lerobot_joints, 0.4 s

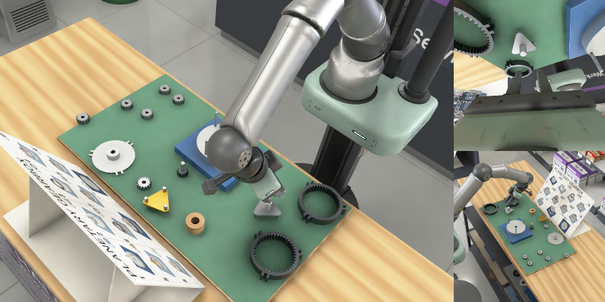R joints -3 41 5 84 10 88 26, 508 96 105, -56 16 -81, -36 -93 6, 32. Torso joints 502. Camera 1027 360 866, -51 -40 -76, -68 73 8
{"j1.pos": -2.6, "j2.pos": 41.4, "j3.pos": 4.8, "j4.pos": 83.8, "j5.pos": 10.3, "j6.pos": 88.0, "j7.pos": 25.8, "grip.pos": 29, "t1.pos": 502.2}

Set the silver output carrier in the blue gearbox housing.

{"j1.pos": 0.0, "j2.pos": 53.1, "j3.pos": 7.2, "j4.pos": 69.5, "j5.pos": 13.5, "j6.pos": 106.5, "j7.pos": 23.2, "grip.pos": 29, "t1.pos": 502.2}
